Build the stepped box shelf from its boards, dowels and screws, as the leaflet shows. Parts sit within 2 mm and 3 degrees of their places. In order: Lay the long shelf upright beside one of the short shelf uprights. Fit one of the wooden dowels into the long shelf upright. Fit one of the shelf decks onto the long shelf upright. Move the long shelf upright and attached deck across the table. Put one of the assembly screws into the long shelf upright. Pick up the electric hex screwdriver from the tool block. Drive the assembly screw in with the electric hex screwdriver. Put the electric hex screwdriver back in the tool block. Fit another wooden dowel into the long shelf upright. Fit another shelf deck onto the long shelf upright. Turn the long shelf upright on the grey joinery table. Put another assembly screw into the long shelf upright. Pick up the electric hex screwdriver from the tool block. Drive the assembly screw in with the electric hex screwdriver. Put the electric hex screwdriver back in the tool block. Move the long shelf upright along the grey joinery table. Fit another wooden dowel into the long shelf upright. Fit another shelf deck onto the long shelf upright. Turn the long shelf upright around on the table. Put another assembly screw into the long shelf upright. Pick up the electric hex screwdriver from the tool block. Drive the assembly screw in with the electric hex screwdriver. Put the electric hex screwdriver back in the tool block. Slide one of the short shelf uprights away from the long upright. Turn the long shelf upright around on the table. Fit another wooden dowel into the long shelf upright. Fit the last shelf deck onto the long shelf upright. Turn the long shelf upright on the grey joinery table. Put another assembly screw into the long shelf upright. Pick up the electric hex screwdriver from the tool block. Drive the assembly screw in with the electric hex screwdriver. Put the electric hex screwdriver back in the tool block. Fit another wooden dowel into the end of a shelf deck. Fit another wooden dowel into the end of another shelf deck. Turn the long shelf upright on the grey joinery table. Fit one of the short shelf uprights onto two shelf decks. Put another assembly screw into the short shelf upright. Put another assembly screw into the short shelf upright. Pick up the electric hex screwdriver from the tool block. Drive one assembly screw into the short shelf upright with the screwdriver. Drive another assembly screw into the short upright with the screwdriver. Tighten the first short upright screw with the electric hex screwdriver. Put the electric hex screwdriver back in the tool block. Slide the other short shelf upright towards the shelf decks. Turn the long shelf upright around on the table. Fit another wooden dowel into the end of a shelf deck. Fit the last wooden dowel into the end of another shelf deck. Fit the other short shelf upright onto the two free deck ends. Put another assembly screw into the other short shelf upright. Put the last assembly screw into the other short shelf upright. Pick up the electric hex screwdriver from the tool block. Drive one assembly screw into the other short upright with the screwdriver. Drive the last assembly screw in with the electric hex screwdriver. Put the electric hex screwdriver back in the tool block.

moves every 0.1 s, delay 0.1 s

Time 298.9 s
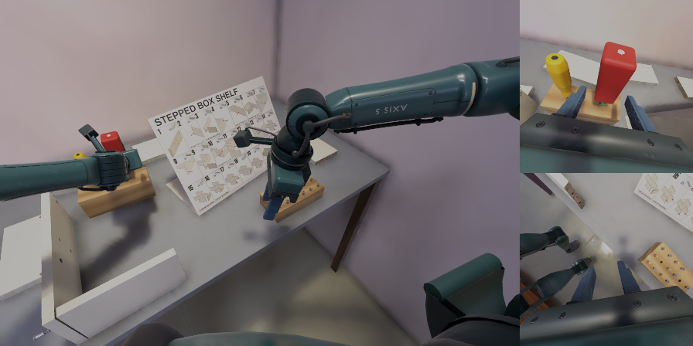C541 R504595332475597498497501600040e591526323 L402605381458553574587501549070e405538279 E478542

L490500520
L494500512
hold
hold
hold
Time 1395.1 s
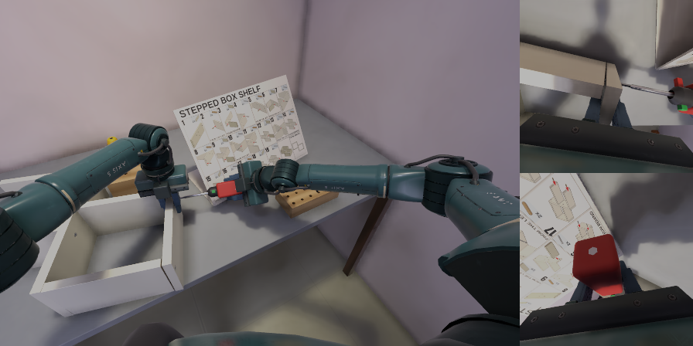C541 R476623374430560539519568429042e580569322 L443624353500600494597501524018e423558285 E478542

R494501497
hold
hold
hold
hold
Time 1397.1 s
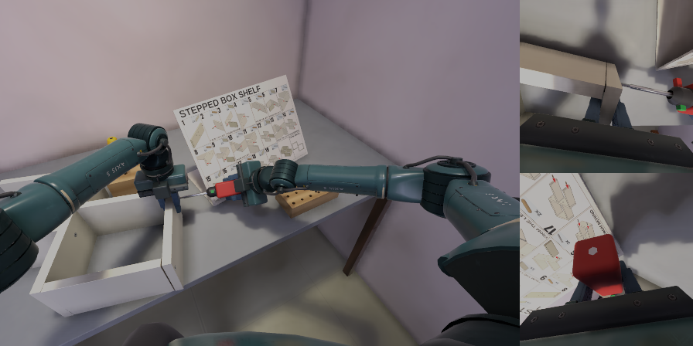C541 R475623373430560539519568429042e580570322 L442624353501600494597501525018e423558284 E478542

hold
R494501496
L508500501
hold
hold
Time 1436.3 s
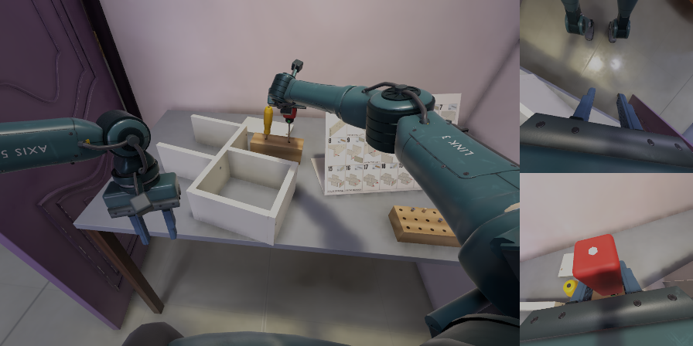C541 R525590440520558579597497477042e553545334 L451602317504598481403499476040e400528275 E478542

R501519499
R501529500
R501535501
R500524499
R500530499
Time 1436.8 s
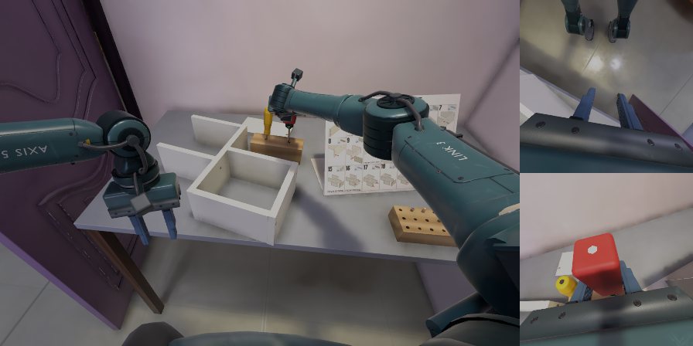C541 R525595440520556580597498477042e552548334 L451602317504598481403499476040e400528275 E478542

R500532502
R499505502
R499497498
hold
hold
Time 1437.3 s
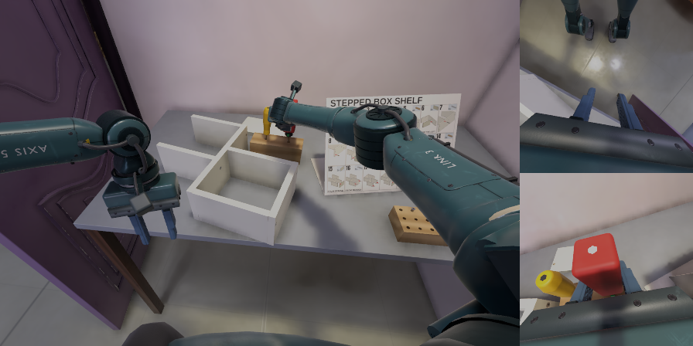C541 R525604440520556580597498477042e550552333 L451602317504598481403499476040e400528275 E478542

R500500500500500500528
hold
hold
hold
hold
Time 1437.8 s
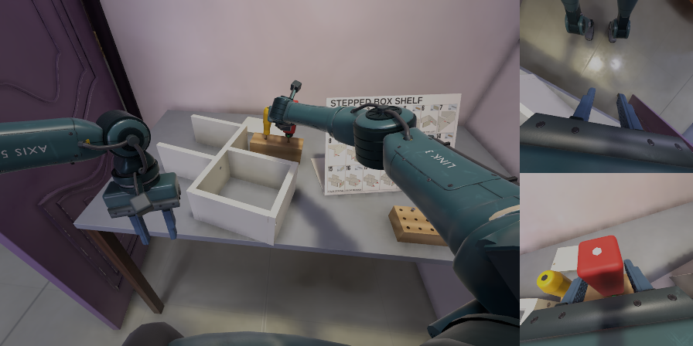C541 R525604440520557580597498477067e550552333 L451602317504598481403499476040e400528275 E478542

hold
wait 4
R499500498
R497500489
R495500478e525489501
R494499472
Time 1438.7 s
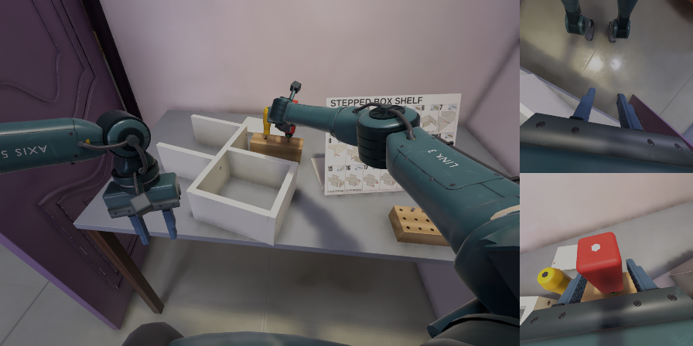C541 R524604438520557580597498477070e553551333 L451602317504598481403499476040e400528275 E478542

R493497470
R491493465
R490489462
R492489466
R494491474
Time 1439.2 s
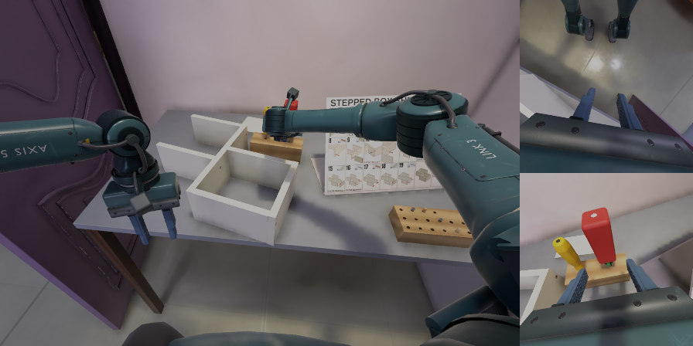C541 R520601420520556580597498477070e566546332 L451602317504598481403499476040e400528275 E478542

R496495486
hold
R500500500
hold
L501499498500499500500
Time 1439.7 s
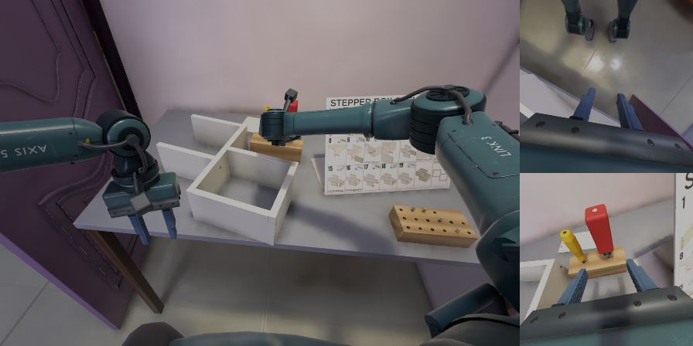C541 R519599413520556580597498477070e569544332 L451602317504598481403499476040e400528275 E478542

L506493488500495498500
L511485477499491495500
L516481464498486493500
L521481455498482491500
L523485451498481490500e477492475
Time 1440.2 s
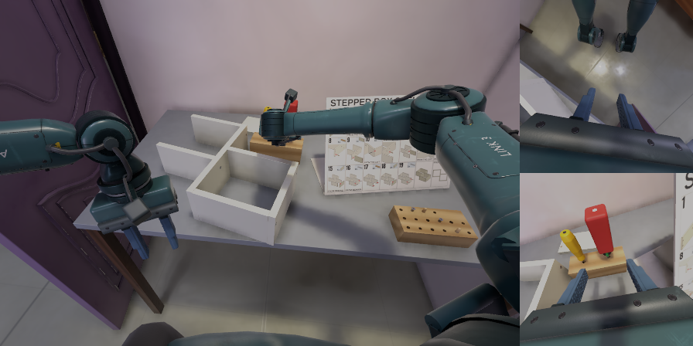C541 R519599413520557580597498477070e569544332 L456596308512597481407505464040e394526270 E478542

L523491451498481490500
L519497460498484491500
L514500471498489493500
L508501484499494496500
hold
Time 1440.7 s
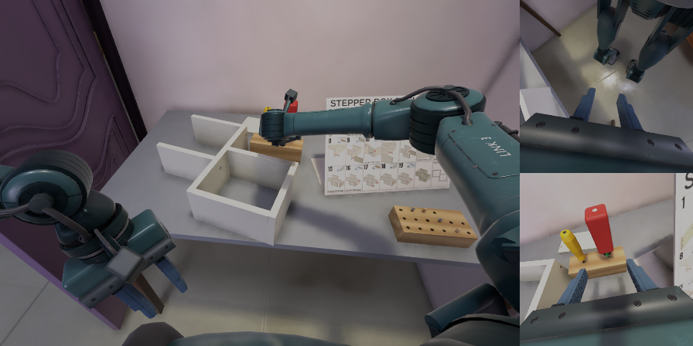C541 R519599413520557580597498477070e569544332 L467592284533593486425517436040e384525258 E478542

hold
hold
hold
hold
B505502503
B513505509
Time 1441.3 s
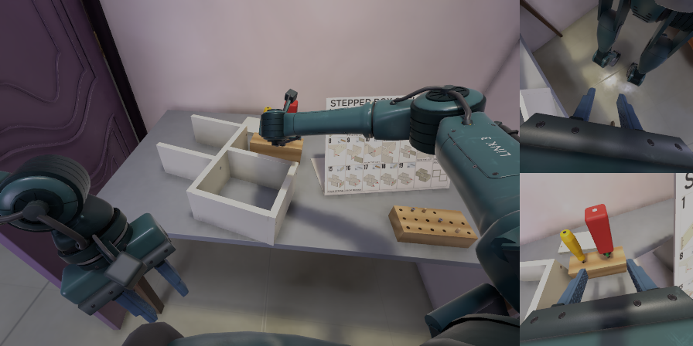C541 R519599413520557580597498477070e569544332 L467592284534593486425518436040e384525258 E478542

B523508516
B532512522
B540515528
B547518533
B553521537
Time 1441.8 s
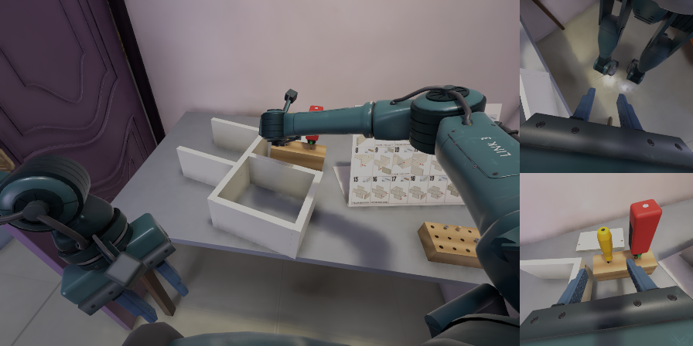C541 R518599413520557580597498477070e569544332 L467592284534593486425518436040e383525258 E478542

B558523541
B561525543
B563526544
B563526545
B563525545
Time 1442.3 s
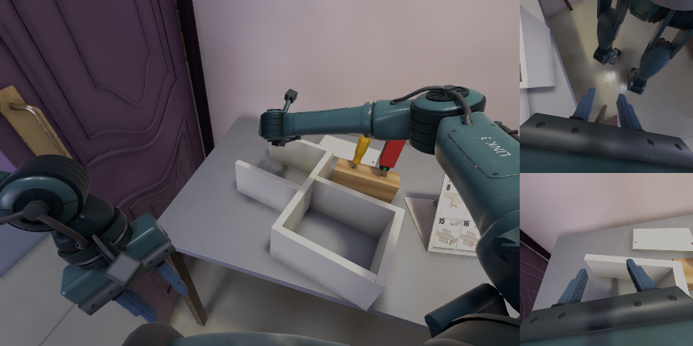C541 R519599413520557580597498477070e569544332 L467592284534593486425518436040e384525258 E478542

B560524543
B557522540
B552520537
B546518532
B538515527
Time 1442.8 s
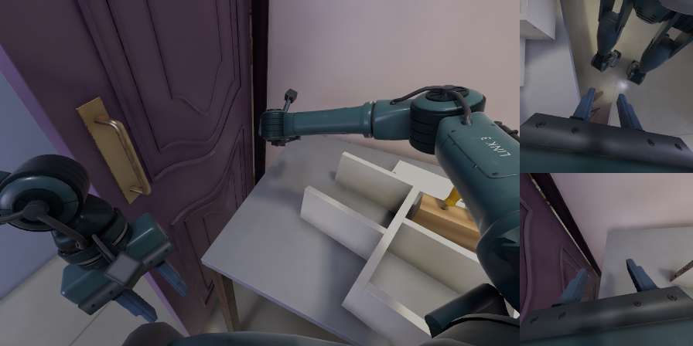C541 R519599413520557580597498477070e569544332 L467593284534593486425518436040e384525258 E478542

B530512522
B522508516
B513505509
hold
hold
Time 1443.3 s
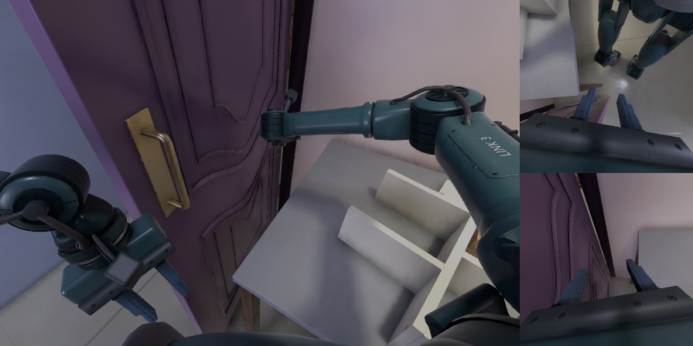C541 R519599413520557580597497477070e569544332 L467593284534593486425518436040e384525257 E478542

hold
hold
hold
hold
hold
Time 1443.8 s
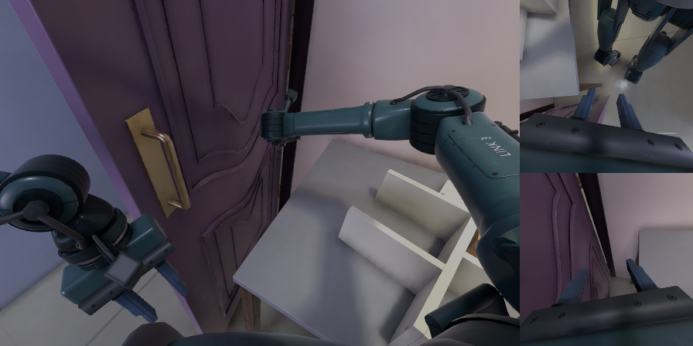C541 R519599413520557580597498477070e569544332 L467593284534593486425518436040e384525258 E478542

R516500496499502501540
R533500492498505502500
R548501489497507503500
R555501486496508503500
R559502484495509503500
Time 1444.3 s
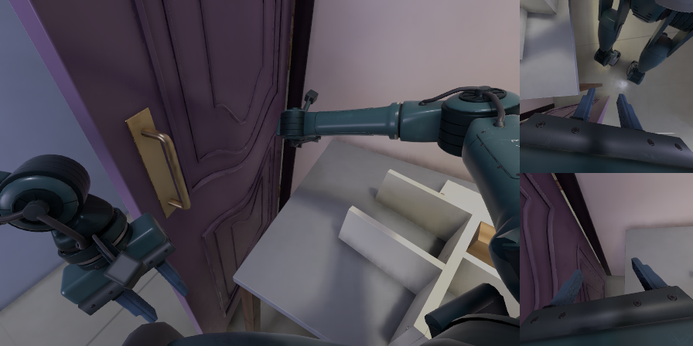C541 R531599410523559577596500471088e579543329 L467592284534593486425518436040e384525258 E478542

R559502483495510503500e539494479
R559502482496510504500e536493478
R558502481496509504500
R558503479495509503500
R558502479495510503500
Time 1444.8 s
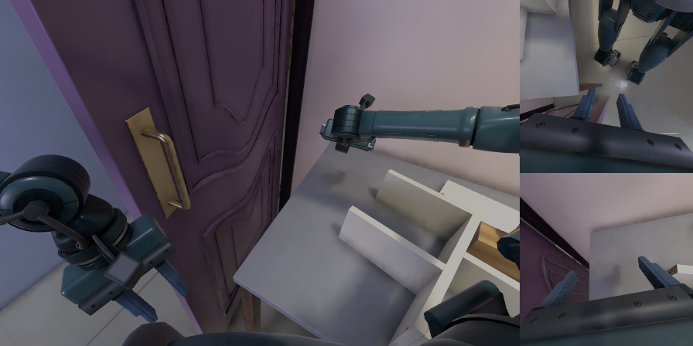C541 R566600400532568566589503454110e601541317 L467593284534593486425518436040e384525258 E478542

R558503478495510503500
R558503478496510504500
R557503478496510504500
R557503478495510503500
R557503477495510503500
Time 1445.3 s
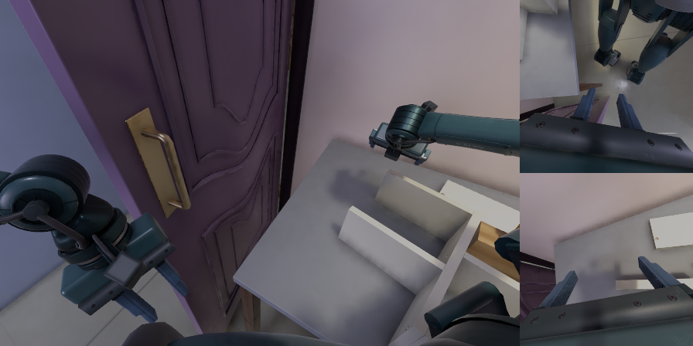C541 R598602388538575553578504438110e616540300 L467592284534593486425518436040e384525258 E478542

R557503477495510504500
R557503477495510504500
R557503478496510503500
R557504478496510503500
R557504479495509503500
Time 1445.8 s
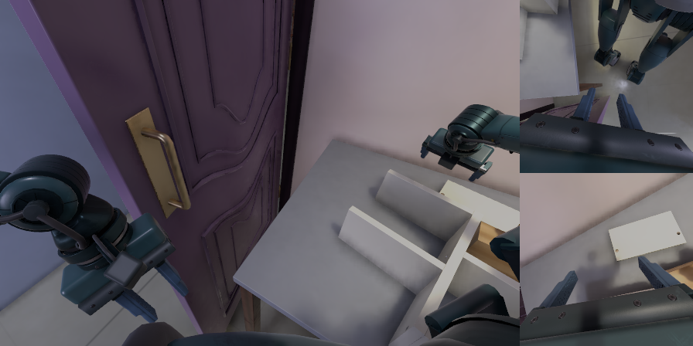C541 R629604376542582539565503424110e624538285 L467592284534593486425518436040e384525258 E478542

R557504480495509503500e503501488
R555504481496509503500e501502492
R545503485497508503500e500501497
R532502489497506502500e499500500
R517501494e499500501
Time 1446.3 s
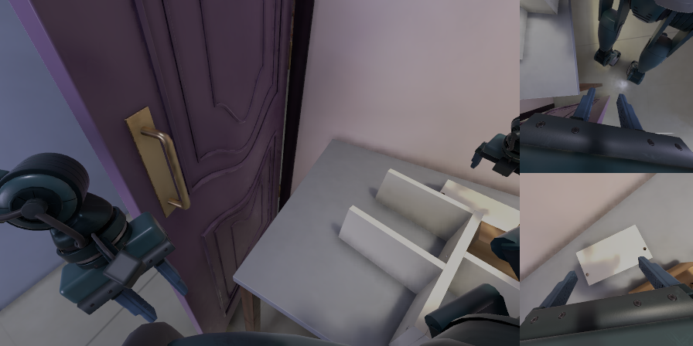C541 R655605368541587527553501415110e626538280 L467592284534593486425518436040e384525258 E478542

R505500499500501500500e499500500
R500500500e499501501
hold
hold
hold
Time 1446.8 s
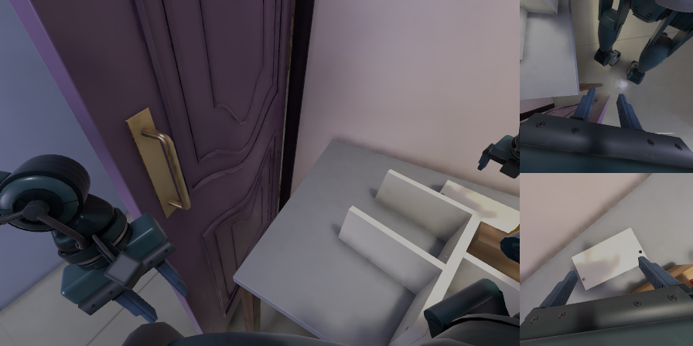C541 R659606366541588525551500414110e626539280 L467593284534593486425518436040e384525258 E478542

hold
hold
R501500500
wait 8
R504512502
R508525505
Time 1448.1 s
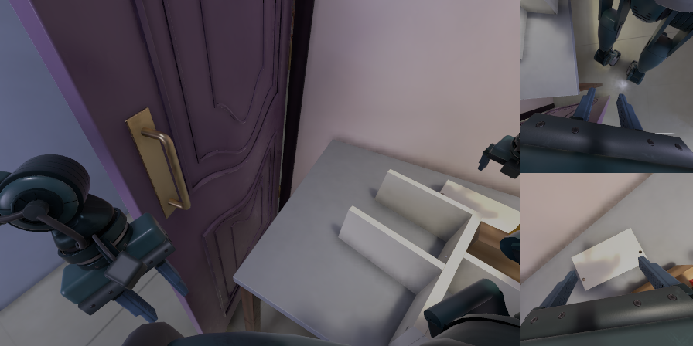C541 R660606366541588525551500414110e626539280 L467592284534593486425518436040e384525258 E478542

R511535507
R512539508
R512538508
R511534507
R508526504
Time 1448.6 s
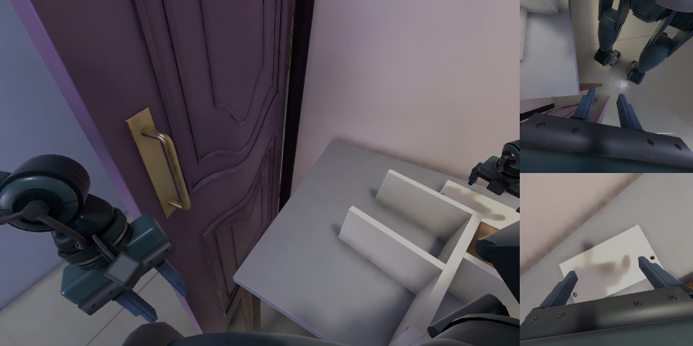C541 R665626370541588525551500414110e621541293 L467592284534593486425518436040e384525258 E478542

R504519502
R502515501
R501514501
R500514500
R500512500
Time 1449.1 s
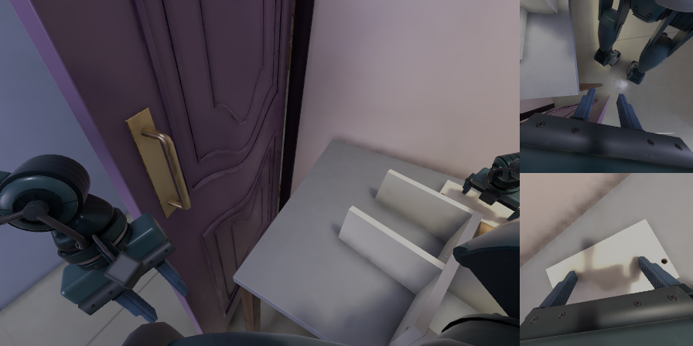C541 R667636371541588525551500414110e615547301 L467592284534593486425518436040e384525258 E478542

R500507499
hold
hold
R488508506498498501500
R476508513498496501500
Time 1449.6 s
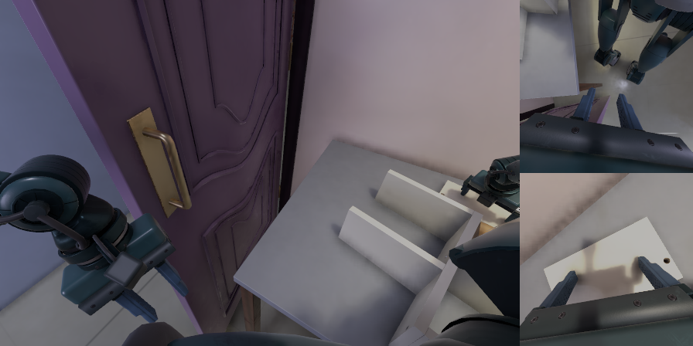C541 R668637372542587526551501414109e614549302 L467593284534593486425518436040e384525258 E478542

R466508518497493501500
R464508519497492502500
R464508518497492502500
R464509518497492501500
R464509519497492501500e488500514
